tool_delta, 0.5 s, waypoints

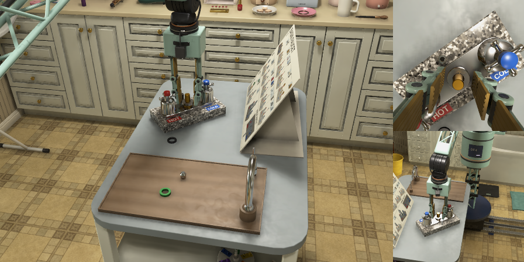R -49 687 1221, 0 100 0, 97 0 -24, 49. Base. Camera 765, -1 56 83, 100 3 0

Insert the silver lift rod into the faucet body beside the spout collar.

R499501440500500500500 B500500500
